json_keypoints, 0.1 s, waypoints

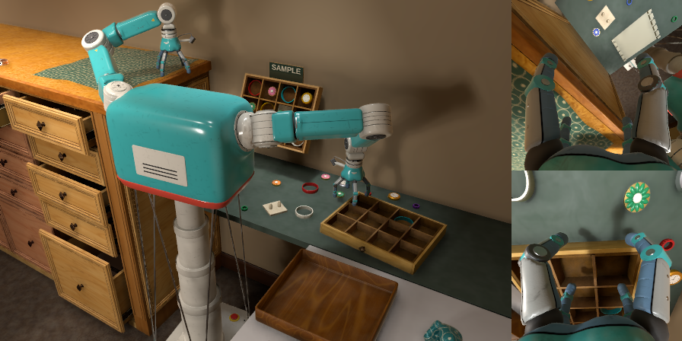R 368 -473 77, 0 0 -100, 46 -89 0, 104, tips 0 -58 123, 58 0 124, 0 59 123, -59 0 123. L 385 289 461, 0 0 -100, 0 -100 0, 126, tips 0 73 123, 73 0 123, 0 -73 123, -73 0 123. Base. Camera -1083 -797 1021, 78 38 -50, 43 -90 -2
{"right": {"points": [367.9, -473.3, 196.9, 339.2, -418.3, 76.9, 396.5, -528.3, 76.9], "thumb": [0.0, -58.4, 123.1], "index": [58.3, 0.0, 123.5], "middle": [0.0, 59.1, 122.9], "ring": [-58.6, 0.0, 123.3]}, "left": {"points": [385.6, 289.2, 581.2, 385.5, 216.0, 461.3, 385.4, 362.1, 461.2], "thumb": [0.0, 72.7, 123.1], "index": [72.8, 0.0, 123.1], "middle": [0.0, -72.8, 123.1], "ring": [-72.8, 0.0, 123.1]}, "base": [0.0, 0.0, 0.000]}

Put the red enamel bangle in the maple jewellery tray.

{"right": {"points": [380.7, -421.7, 197.4, 339.5, -374.4, 77.7, 420.8, -468.2, 77.1], "thumb": [0.0, -59.1, 123.0], "index": [58.6, 0.0, 123.5], "middle": [0.0, 58.2, 123.3], "ring": [-59.0, 0.0, 123.3]}, "left": {"points": [385.5, 288.5, 581.2, 385.5, 215.3, 461.3, 385.4, 361.4, 461.1]}, "base": [-0.1, 0.0, 0.001]}
